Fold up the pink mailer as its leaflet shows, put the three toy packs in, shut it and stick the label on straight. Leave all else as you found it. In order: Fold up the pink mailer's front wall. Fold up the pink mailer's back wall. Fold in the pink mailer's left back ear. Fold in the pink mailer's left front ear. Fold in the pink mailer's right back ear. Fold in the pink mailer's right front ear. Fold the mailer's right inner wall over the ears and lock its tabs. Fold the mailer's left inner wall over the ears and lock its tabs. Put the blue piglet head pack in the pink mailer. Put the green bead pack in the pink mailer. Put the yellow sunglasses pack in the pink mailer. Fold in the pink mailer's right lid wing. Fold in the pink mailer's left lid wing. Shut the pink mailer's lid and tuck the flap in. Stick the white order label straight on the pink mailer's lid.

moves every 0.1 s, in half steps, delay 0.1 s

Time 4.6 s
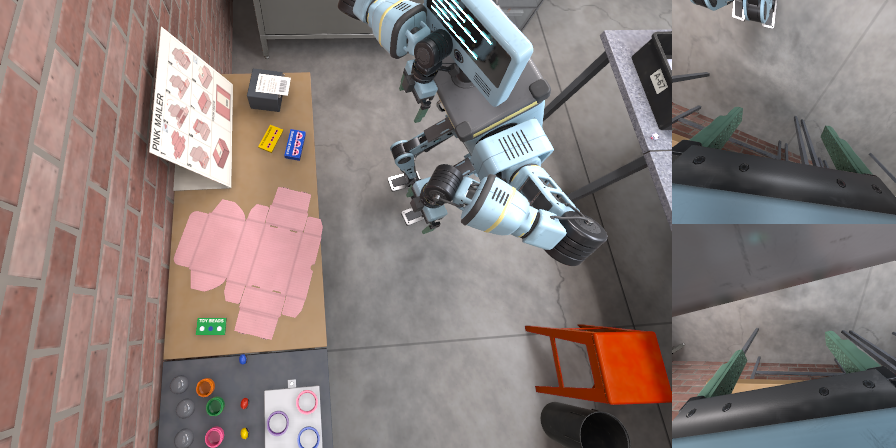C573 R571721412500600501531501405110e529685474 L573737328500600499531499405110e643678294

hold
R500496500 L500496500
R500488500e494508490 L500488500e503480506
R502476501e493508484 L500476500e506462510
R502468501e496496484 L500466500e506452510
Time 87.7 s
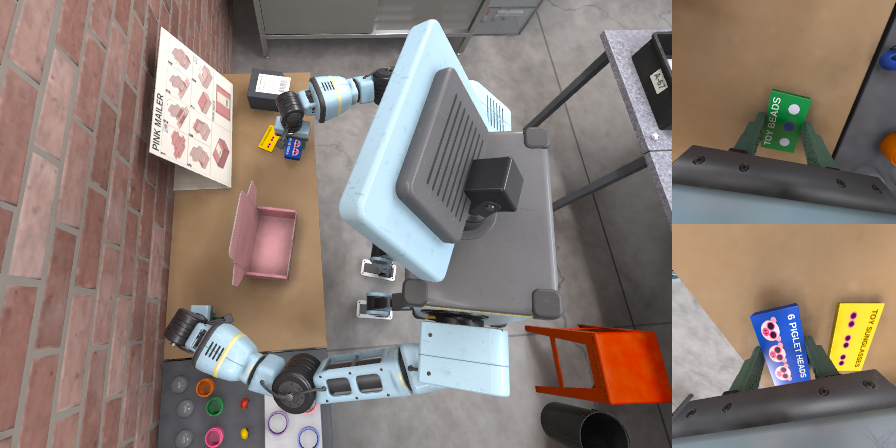C573 R479771403500600500402500518055e554716424 L419773250500600500497500400050e488705220

R499428498
R496412491
R496420476e479476507 L500500500
R492444449
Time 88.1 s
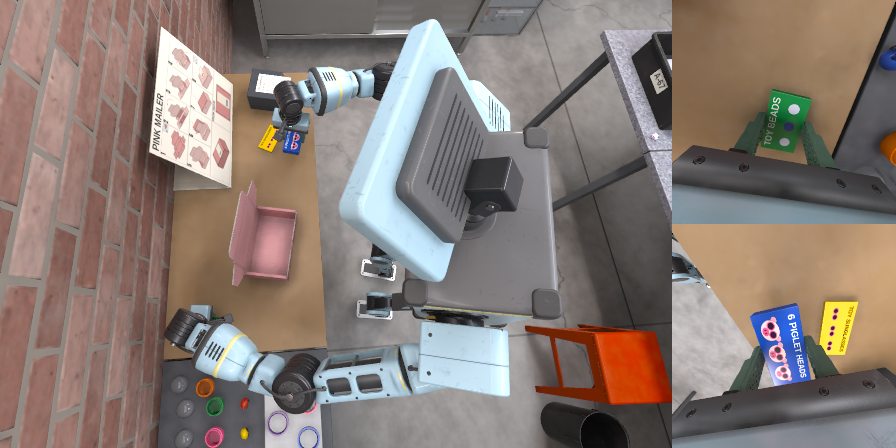C573 R479756402500600500402500518055e552712426 L419773250500600500497500400050e488705220

R485470422500498500500e457500481
R481488402e449502471
R483496395500498500500e444500464
R482500393e442502459
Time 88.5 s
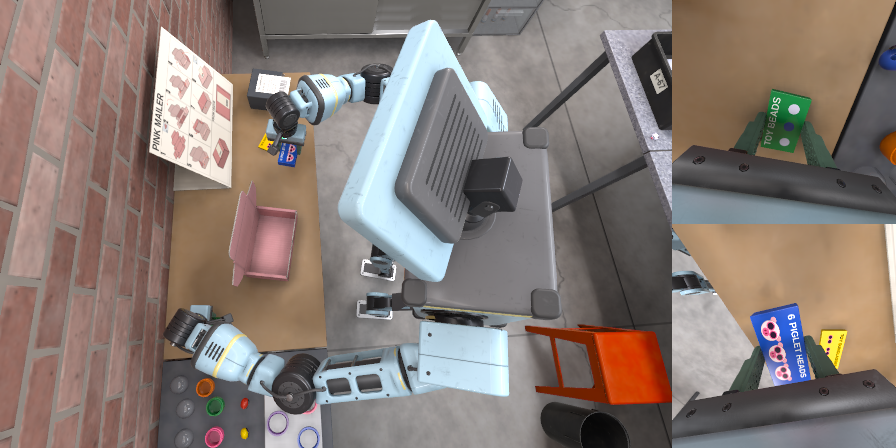C573 R476750384500600500401500516055e544711422 L419773250500600500497500400050e488705220

R483500395500498500500e441508451
R482500393e442512444
R481498391498498501500e440500444
R482498393e443496439
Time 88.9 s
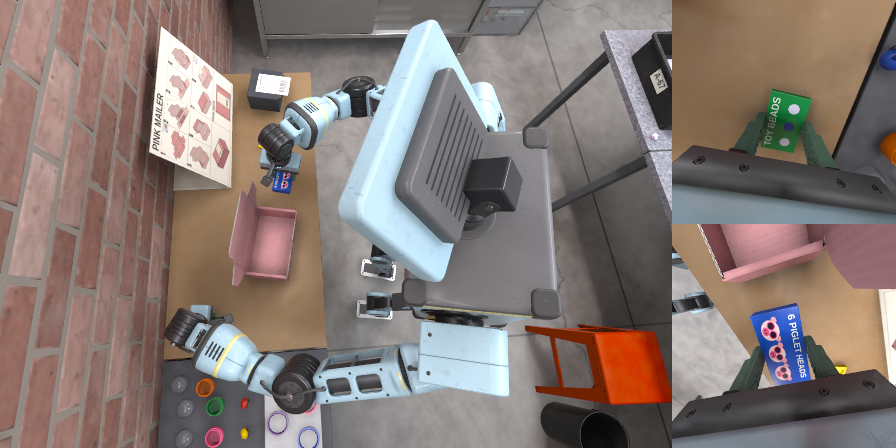C573 R472750360500600500401500515055e531712412 L419773250500600500497500400050e488705220

R483498395500498500500e448502431
R483500395500496500500e451506423
R482500393e454504419
R482498393498498501500
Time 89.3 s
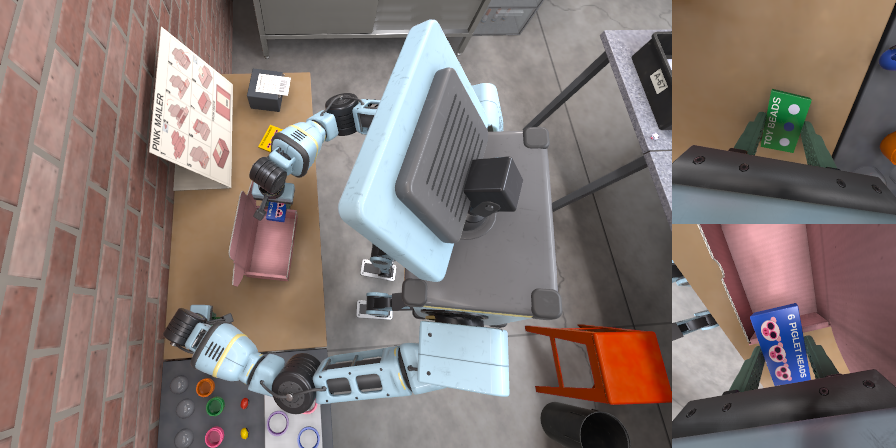C573 R468750337500600500401500513055e519712396 L419773250500600500497500400050e488705220

R483500395
R485508405500498500500
R488518423500498500500 L500496500
R494540455 L500474500
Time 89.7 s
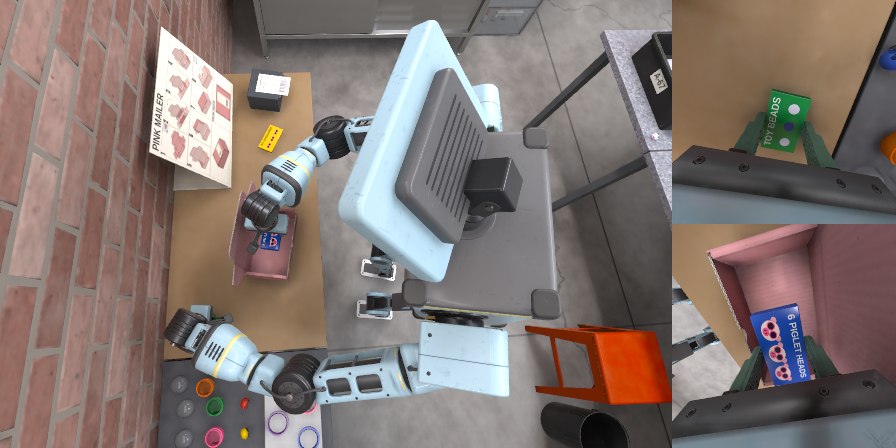C573 R465751315500600500401500512055e511712377 L419773250500600500497500400050e488705220

R498560486e508518488 L502446499
R500570500e513520499 L504420500
R501564502 L509412501500496500500
R503550501 L519426503500488500500
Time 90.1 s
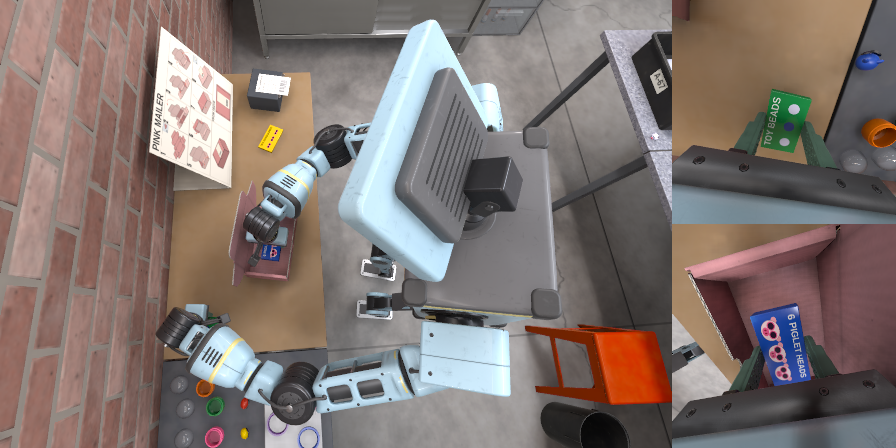C573 R464764312500600500401500512055e511716372 L419760250500600500498500400050e488702216

R500534500e512520493 L536454504499482498500e508492462
R500516500 L551476509499474498500
R500504500500500500515 L563488511500468500500
R501500502 L567496511502464499500
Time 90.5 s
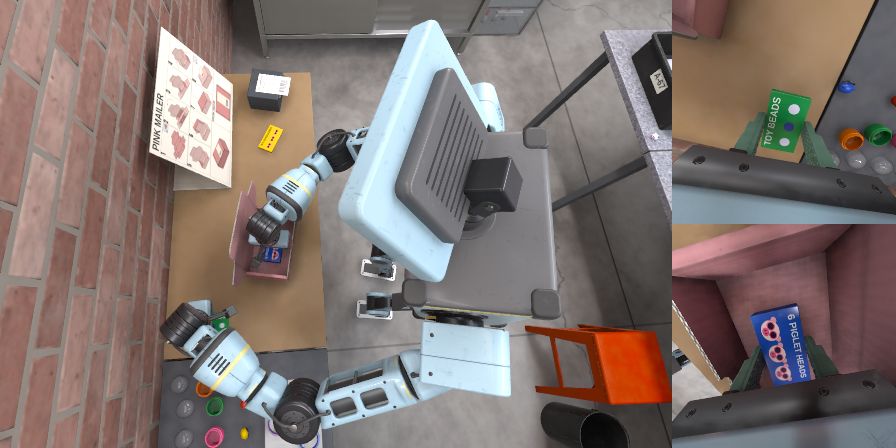C573 R464770311500600500401500512056e514720371 L428751252500600500514500401050e490700208

R500492500 L565498510501464497500
R500454500 L565498512499464498500
R499416503 L565496512500464500500
R501408513 L564498515499464498500
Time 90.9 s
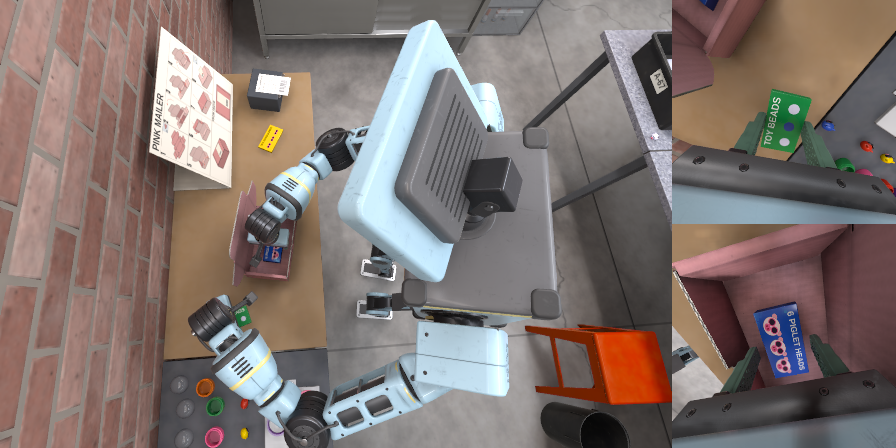C573 R464763311500600500401500512070e513719371 L443750255499600500540500408050e495705200

R503424529500502500500 L560500521499464498500
R508454562500506500500e504486552 L553498530499464498500e505508496
R511482591502508499500e520496576 L545498540500464500500e495494504
R512494603500508500500e532500582 L534500557500464500500e485492521
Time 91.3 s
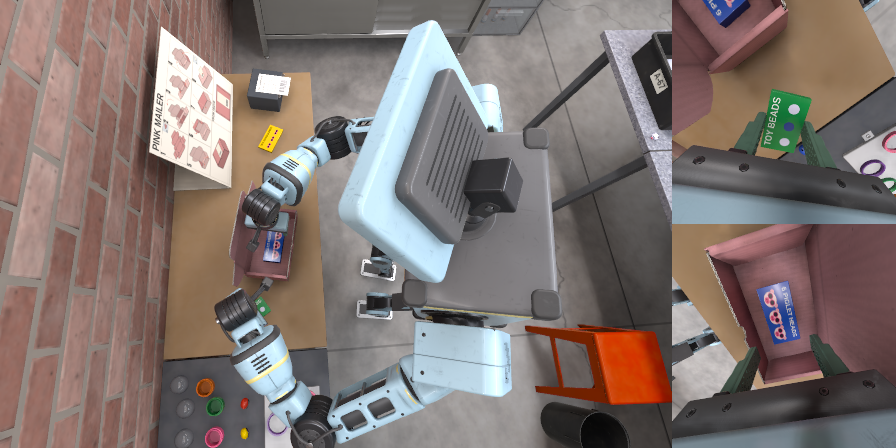C573 R466749321500600500401500514070e512714378 L455750260500600500563500423050e498709197

R513498605500508500500e538500582 L527500571501464497500e477492538
R514500607500508500500 L520502580501464497500e473500556
R513498605501508497500 L512500586500464500500e476506568
R511496606501508497500 L511500591500464500500e473496572
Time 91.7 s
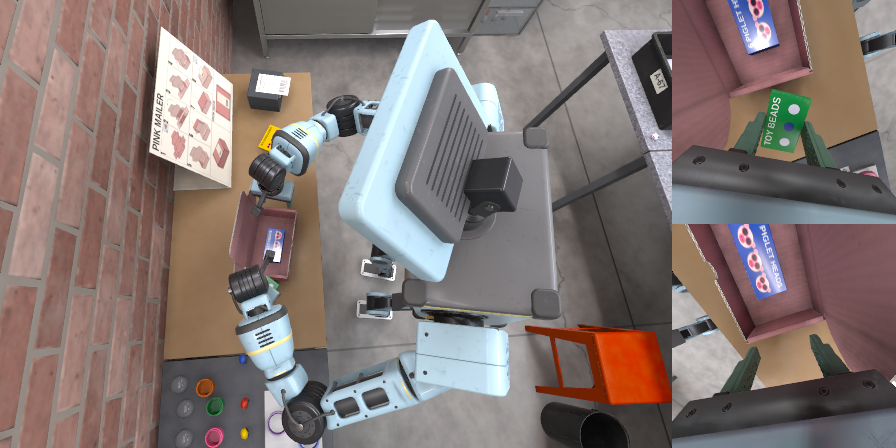C573 R468749344499600500402499520070e520714396 L461750276500600500582500443050e494707205

R508498605500508500505 L509500591500464500500e475492575
R501502603500508500500 L511504591500466500500e483502580
R492498603500508500500 L511502591500466500500
R484500604500508500500 L510502589500466500500
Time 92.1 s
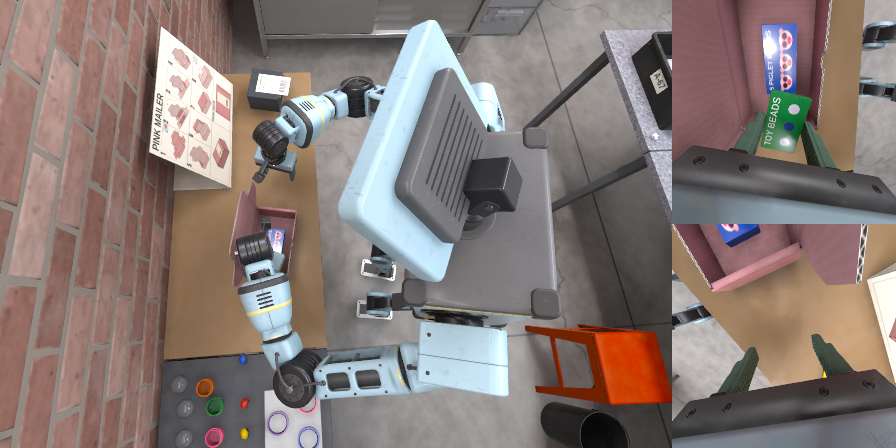C573 R469748367500600500404500526075e529711411 L463750296500600500594500466050e489707222

R477502602500510500500 L508508583500466500500
R470502601502510499500 L505524560500476500500
R469502599502510499500 L504542535502486499500
R469502599500510500500 L502556514
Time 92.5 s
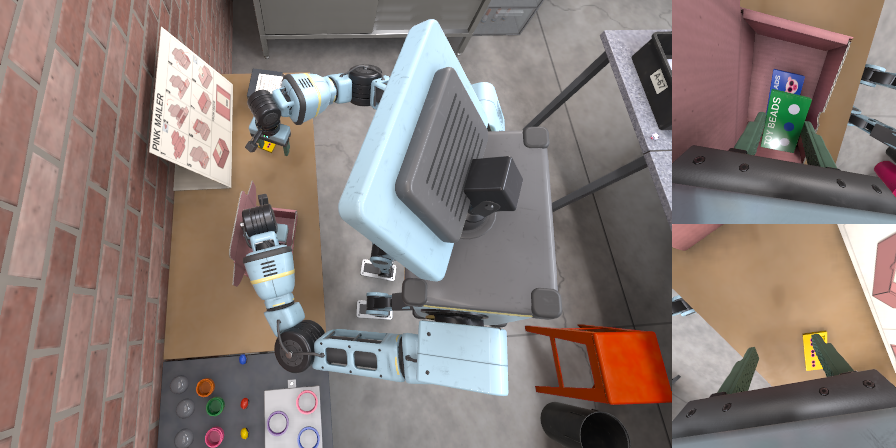C573 R464749390500600500406500533075e534707418 L464754311500600500599500487050e489709239

R470504595501508502500 L499560503
R477520576501506502500 L500550500e508514499
R485538554502506499500 L500532500
R492556529 L500514500
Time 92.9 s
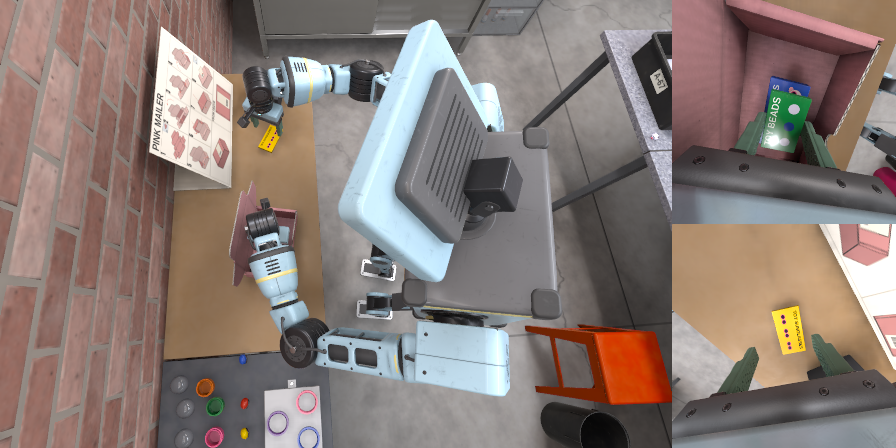C573 R458752408500600500408500539075e534704420 L465765312500600500599500488050e492714241

R497566510e501516493 L499506498500500500514
R500544500 L500500500
R499514498
hold
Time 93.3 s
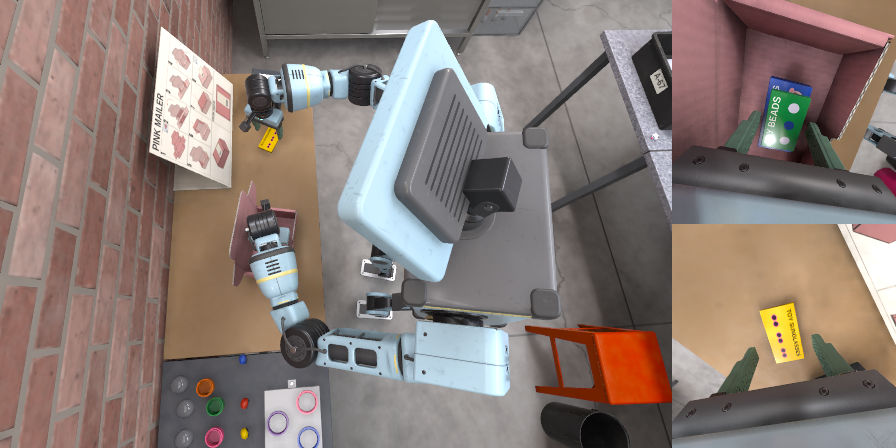C573 R457762411500600500408500540075e534707418 L465767312500600500599500488064e492715240

R500500500 L501494497
L498462486508500499500
L494428470517500499500
L494422459523500497500
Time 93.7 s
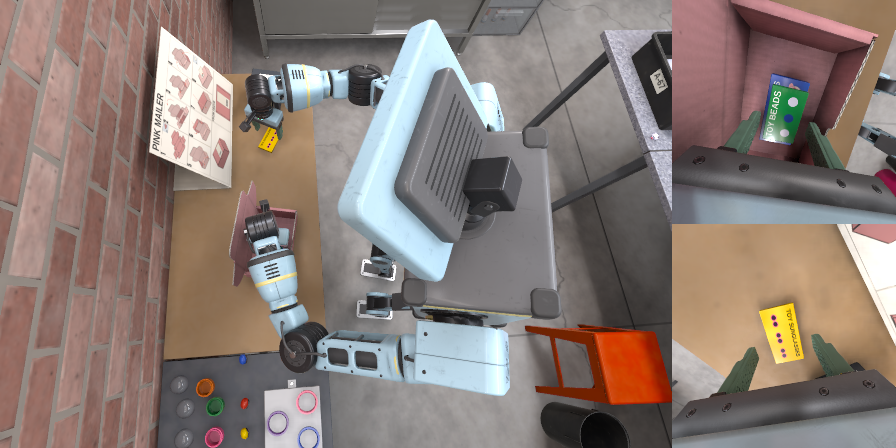C573 R457762411500600500408500540075e534707418 L464761310500600504599500488064e492714238

L494436455526500496497e500492422
L490460450529500497500
L489478446531500496500
L487488443533500495497
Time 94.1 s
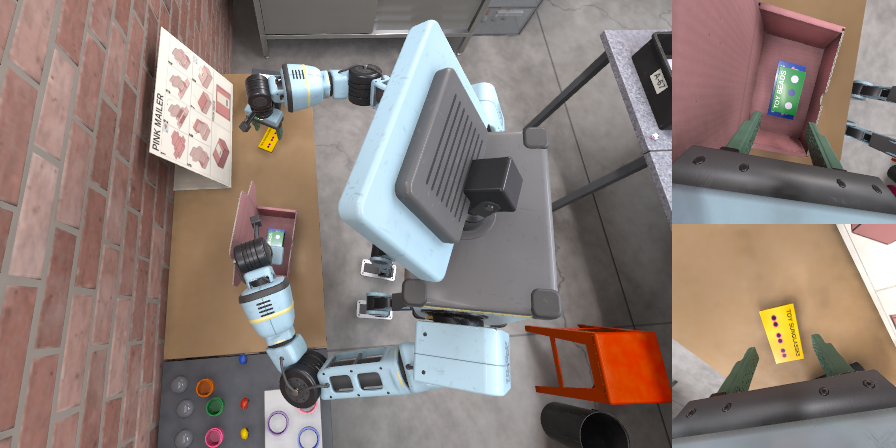C573 R457762410500600500408500540075e534707418 L463749300502597525599501488061e492713221

L487490443533500495500
L489492442534500494497
L487492443535500496500
L486490441533500497497
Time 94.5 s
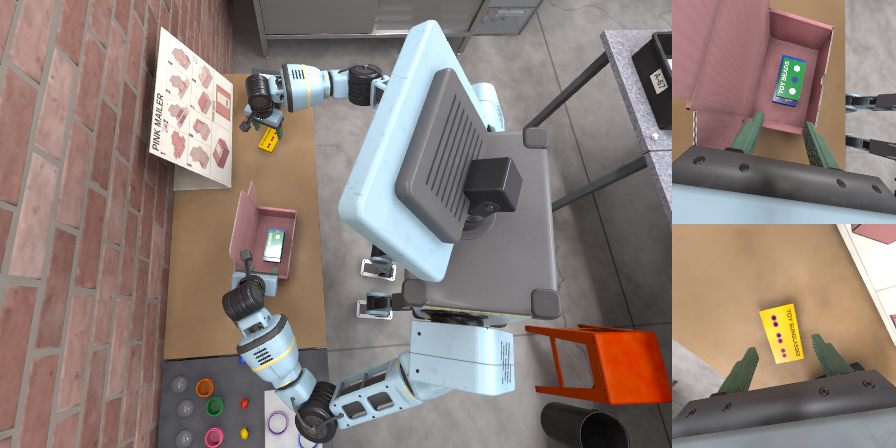C573 R457762410500600500408500540075e534707418 L460746287506587549599500488055e500717203

L486490441533500495500
L486490441533500495497e543502446
L485490441533500497500e539500454
L475486450529500497497
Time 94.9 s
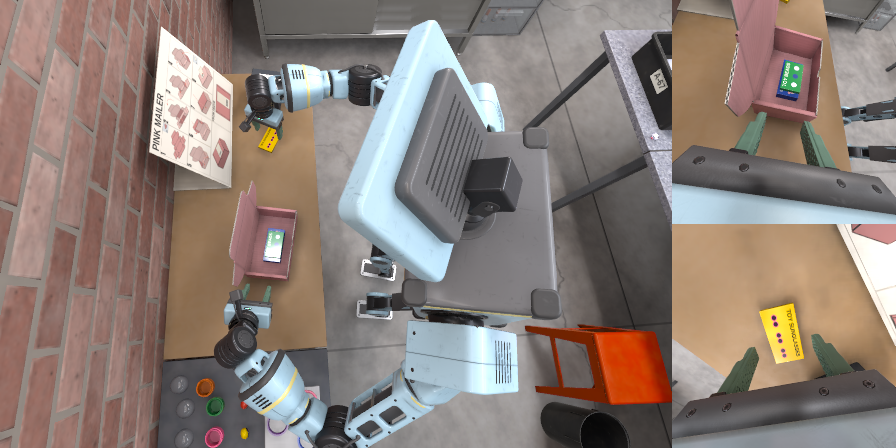C573 R457762410500600500408500540075e534707418 L457744274508572569599500488049e510718190

L461484464523500497500
L438480486514500498497
L424478503
L447484509
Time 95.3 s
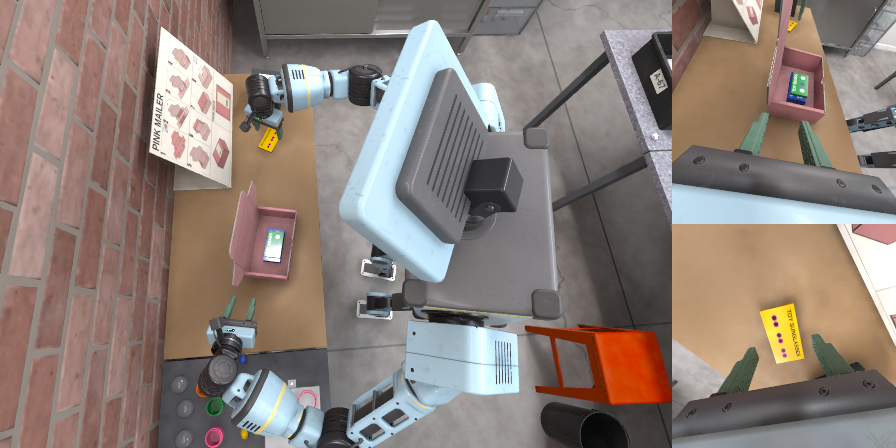C573 R457762410500600500408500540075e534707418 L447740268509561579599500488043e511718189

hold
hold
L501502497
hold
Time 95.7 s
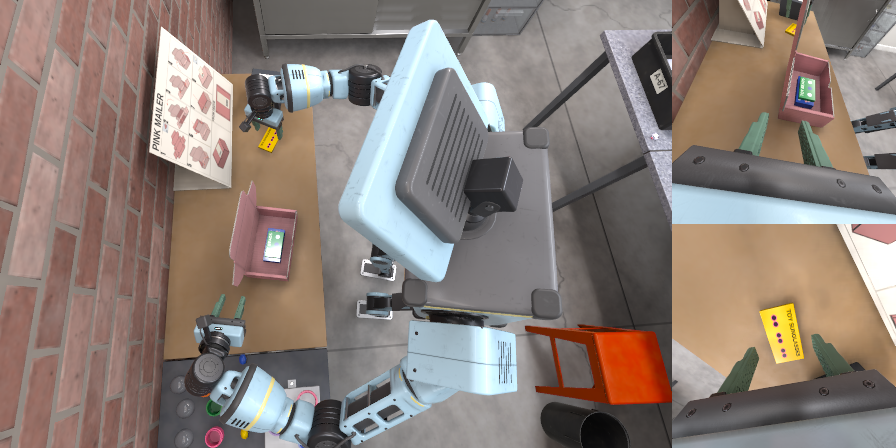C573 R457762410500600500408500540075e534707418 L442739269509561579599500488043e506716193

R500504500
R500516500
R500530500500498500500
R500538500
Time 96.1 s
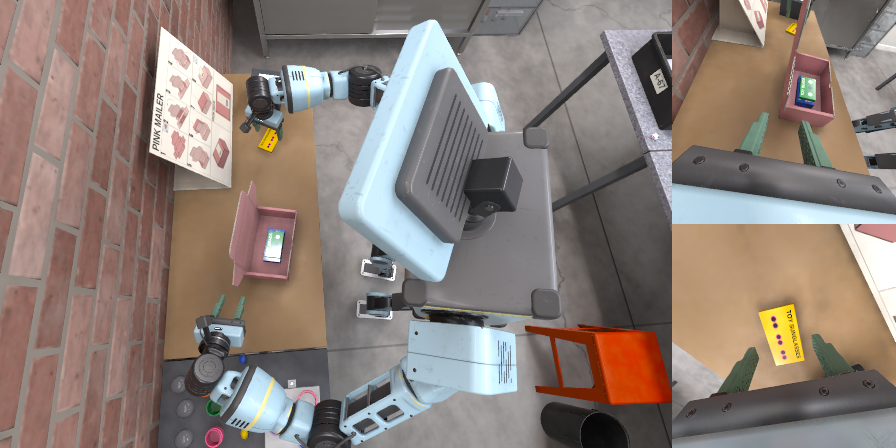C573 R457765410500600500408500540075e534707418 L442739268509561578599500489043e506716193

R500538500500498500497
R498528501500500500496
R500518500
R500508500501500502497
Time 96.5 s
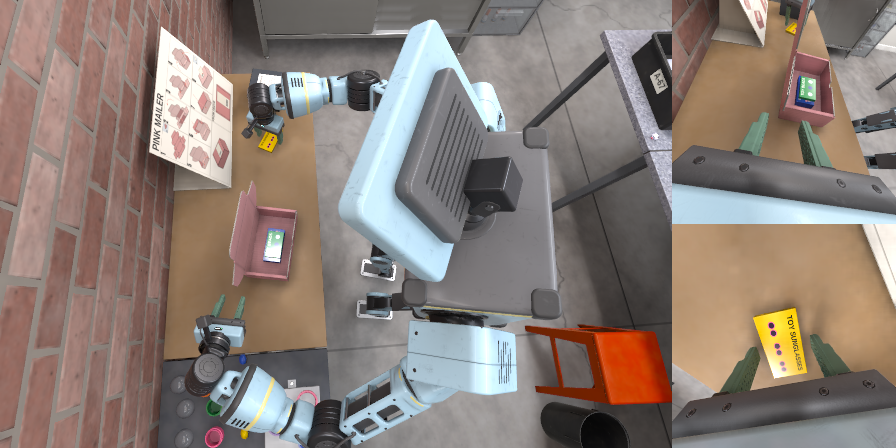C573 R457771410500600500408500539071e534710416 L442739268509561578599500489043e506716193

hold
R500500500500500500497
R500500500
R500500500500500500497
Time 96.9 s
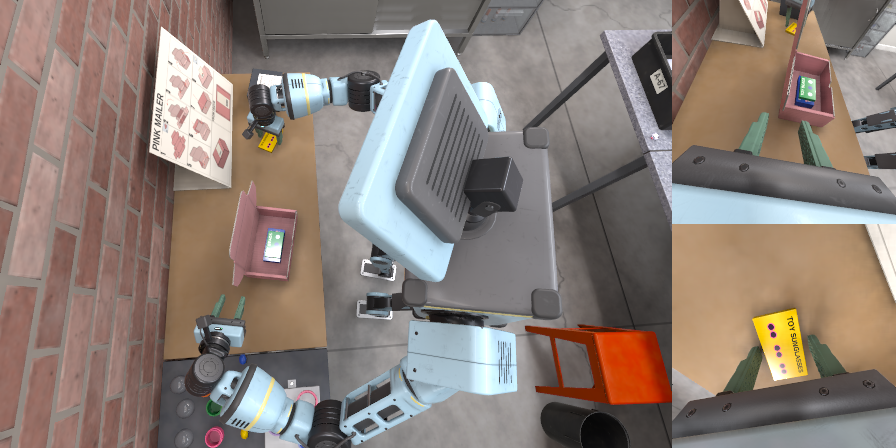C573 R457772410500600500408500539065e534711415 L442739268509561578599500489043e506716193

hold
R500500500500500500497
hold
R500500500500500500497
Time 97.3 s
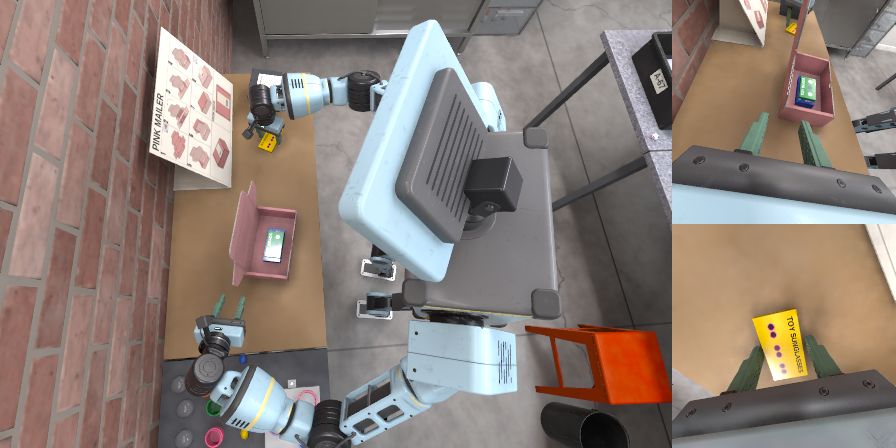C573 R457772410500600500408500539059e534711415 L442739268509561578599500489043e506716193

hold
R500500500500500500497
hold
R500500500500500500497
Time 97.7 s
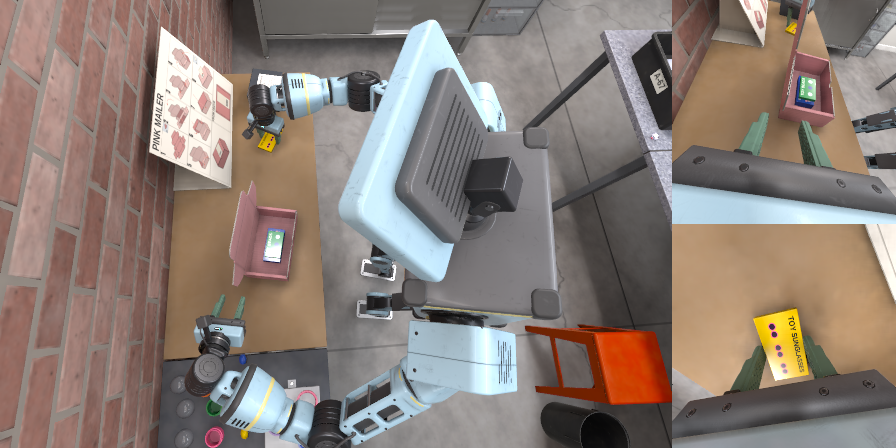C573 R457772410500600500408500539052e534711415 L442739268509561578599500489043e506716193

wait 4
R500472500500500500496
R502440499500500500509
R502416495
R505412485
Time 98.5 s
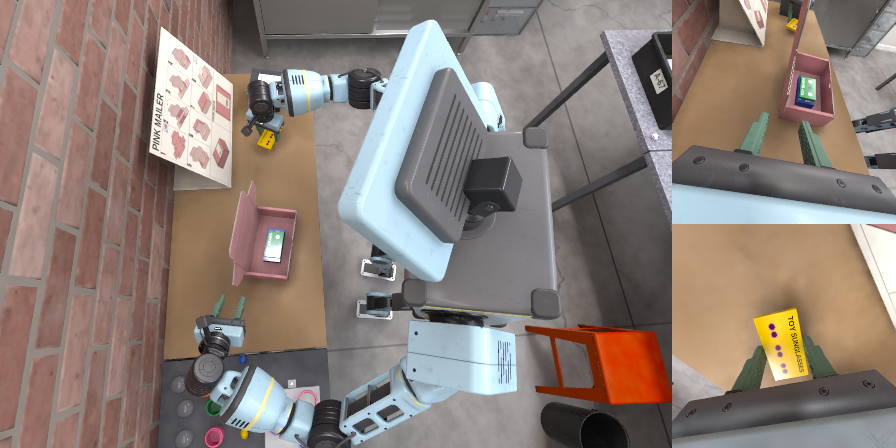C573 R457766410500600501408499539051e534709417 L442739269509561578599500489043e506716193

R511428463499496498500e499476513 L500500500
R517454437499494498500
R526476416500492500500
R529488402498490501500
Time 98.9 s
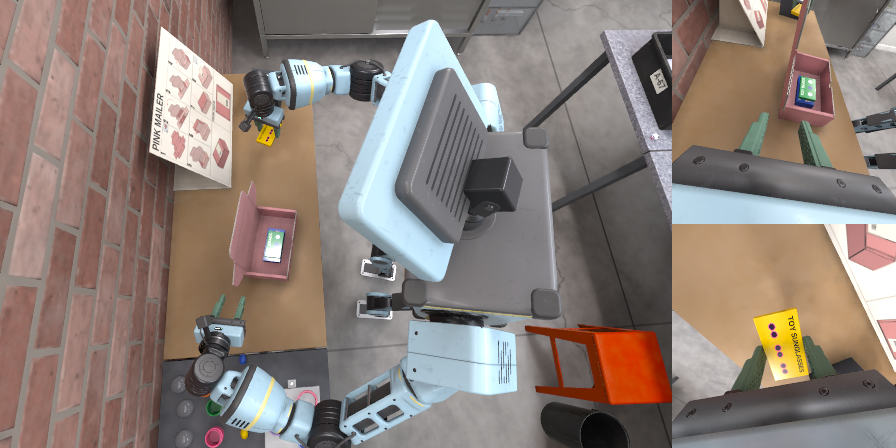C573 R460751403500600501407500536052e535704420 L442739269509561578599500489043e506716193

R531496396497490499500
R530496395499492498500
R528498394500492500500e480516472
R521498394500490500500
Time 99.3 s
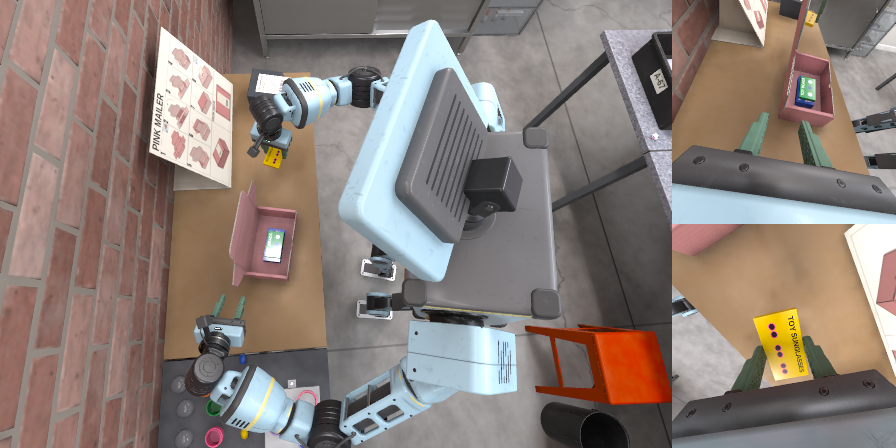C573 R466749380500600500405500530052e533709416 L442739269509561578599500489043e506716193

R511498394500490500500
R503502393499492498500
R495502392497492499500 L500500500
R488502392498492501500
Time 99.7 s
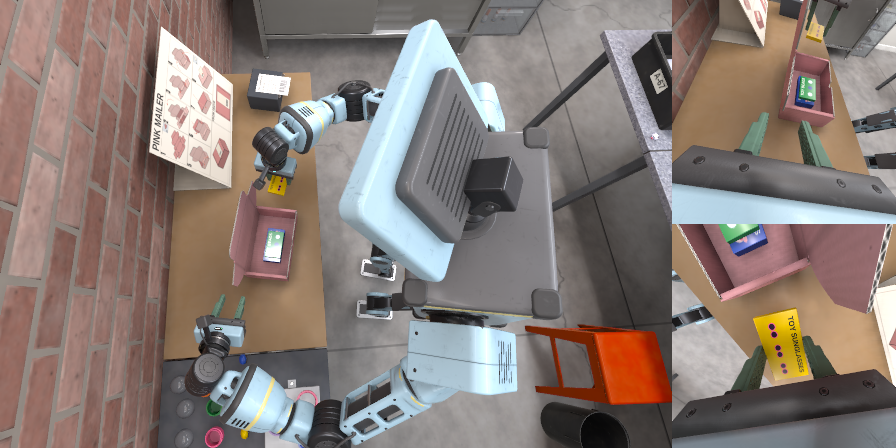C573 R470749357500600500403500523052e526713406 L442739269509561578599500489043e506716193

R486502393500492500500e453502427
R486502393500492500500e455496423
R486502391500492500500e460498417
R486504393499492503500e466496417
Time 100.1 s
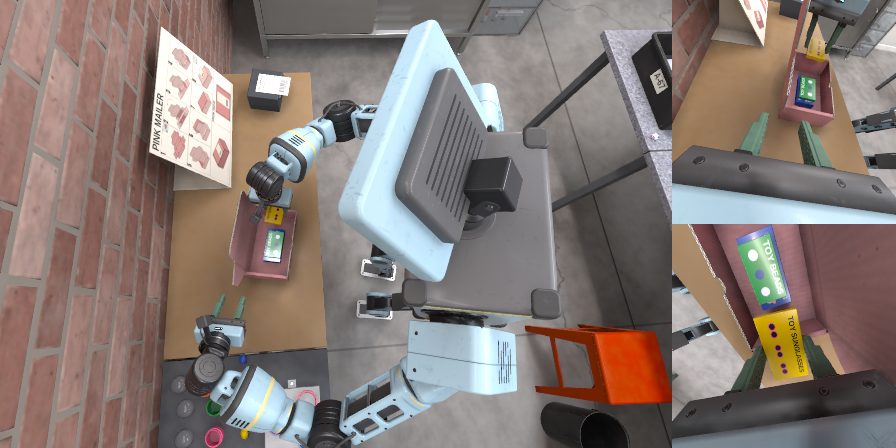C573 R467749333501600500401501517052e516714390 L442739269509561578599500489043e506716193

R490514407499492503500
R490522428
R495546461500498500500
R499560487
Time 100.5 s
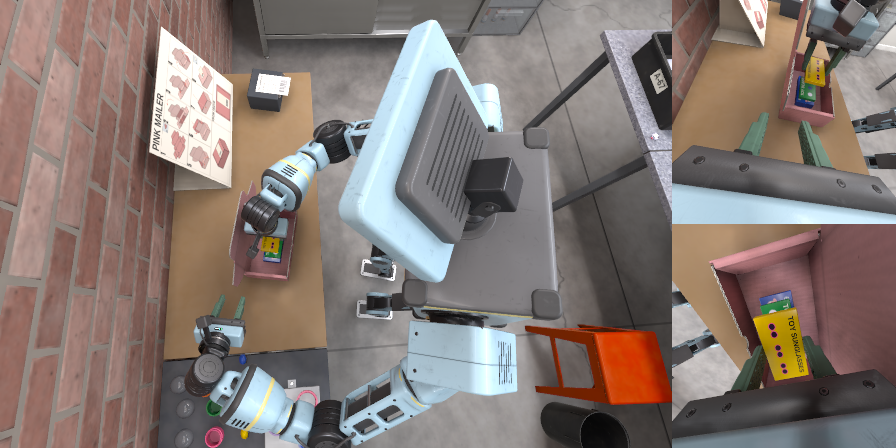C573 R464752313500600500401500512052e511714373 L442739268509561578599500489043e506716193

R500552500
R501534502
R501516502
R500504500500500500516
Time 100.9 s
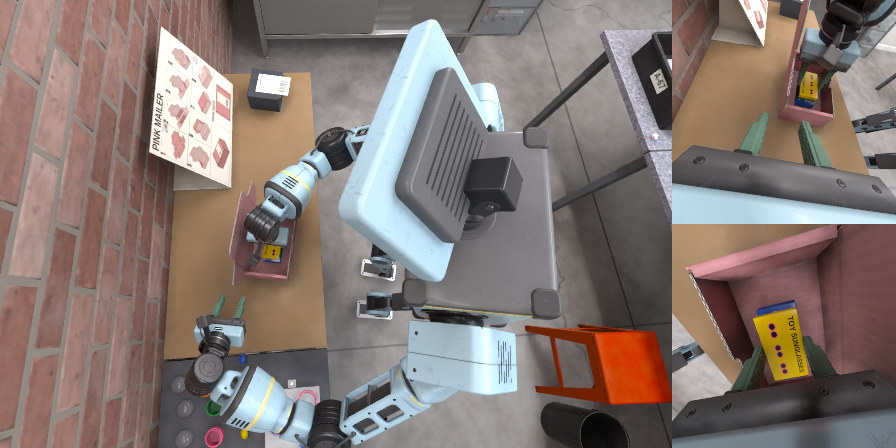C573 R464762311500600500401500512052e513718371 L442739269509561578599500489043e506716193

R500500500
hold
hold
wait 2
R501460519489500500500
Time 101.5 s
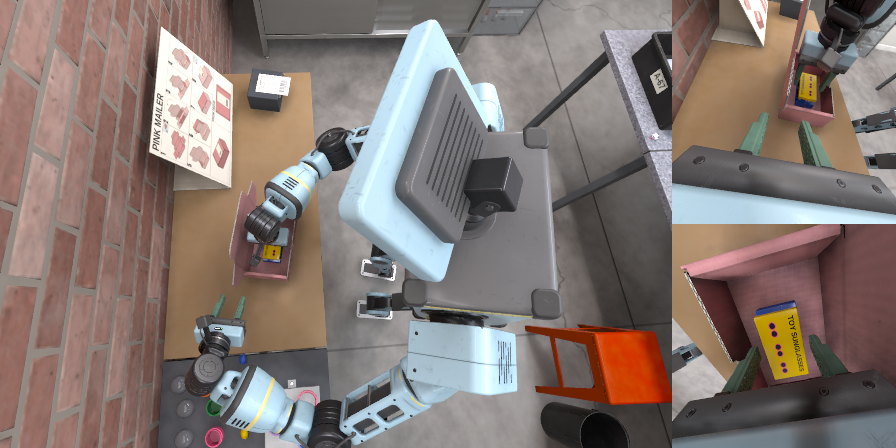C573 R464763311500600500401500512068e513718371 L442739269509561578599500489043e506716193

R503424538477500503460e508488566
R503424550471500503460
R504450552469500504463
R502472558467500503500
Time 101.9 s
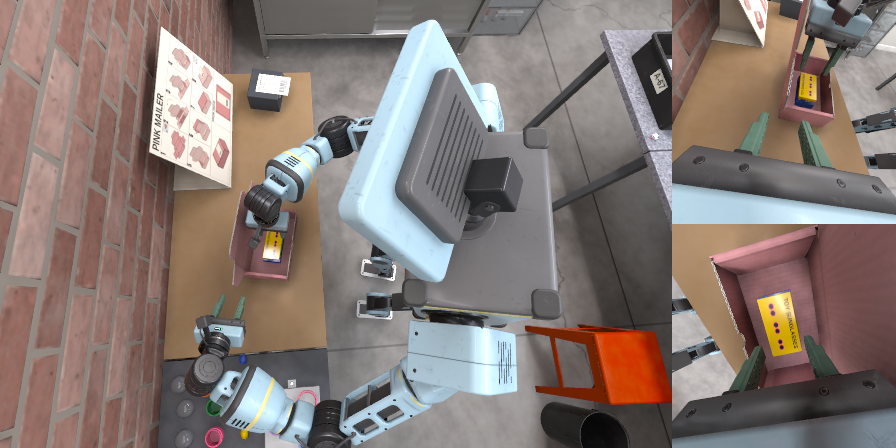C573 R465751318498599487401500512048e515716382 L442739269509561578599500489043e506716193

R502486562465500504500
R502494564465500504500
R502494564465500504500
R502492564463500504500
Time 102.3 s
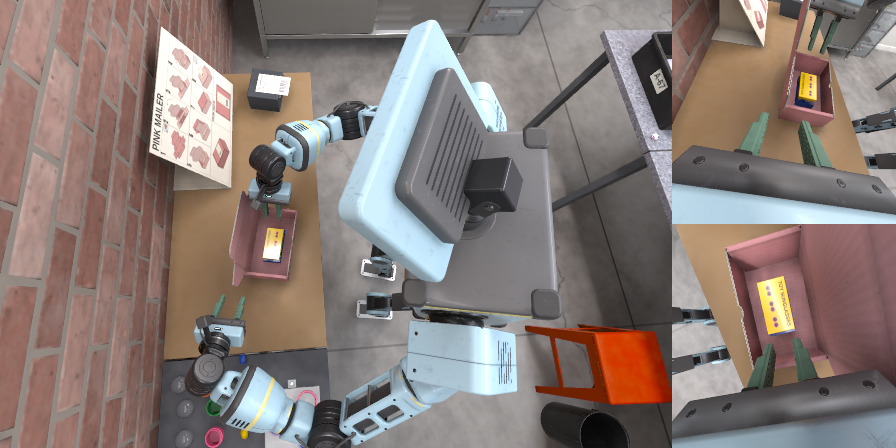C573 R465747331495592462401500512025e526720398 L442739269509561578599500489043e506716193

R502492564463500504500 L500500504
R503492566465500504500 L503504533
R502492564465500504500 L506506562
R503492566465500504500 L510508576
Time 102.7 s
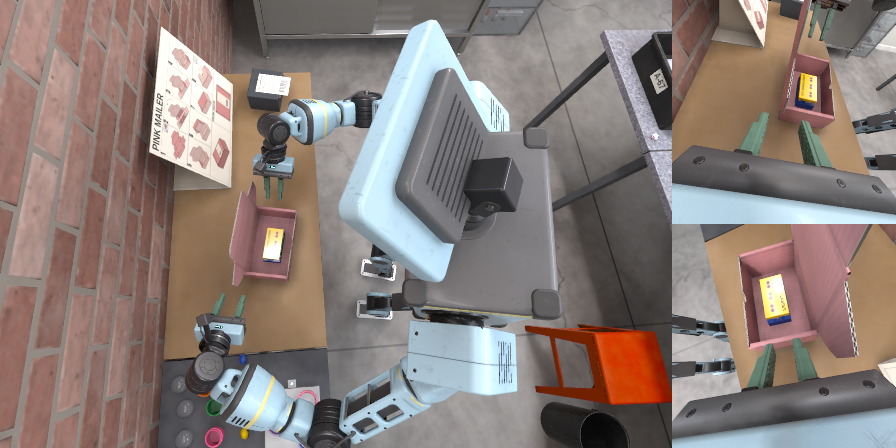C573 R466745345492578438401500512025e539723409 L442739271509561578599500489043e505717194

R495492562467500505500 L510506578
R456494540479500502500 L510506576
R415498513 L507506569500500500460
R398500499 L502506542499500498460
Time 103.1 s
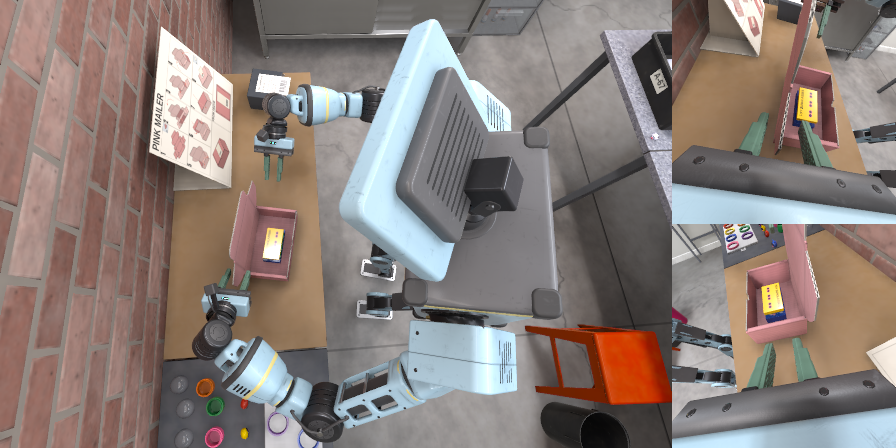C573 R462743358490561422401500512025e543724411 L445741288509561578599501488043e503720203

R406502491 L501504513500500500464
R438500469
R473500450503500501515
R506502461
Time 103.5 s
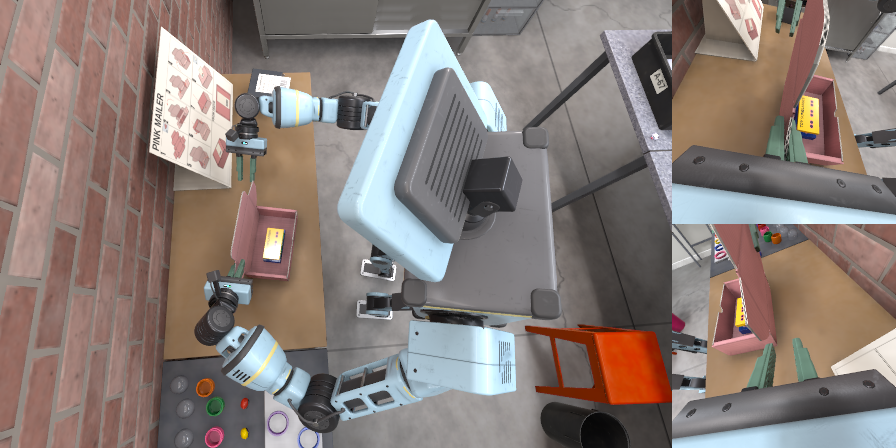C573 R443743356491561421401500511025e526718401 L445742294509562578599500488003e501720207

R523500482502502499522
R525500488
R522500480500500500516e517510510
R514500471e508506503
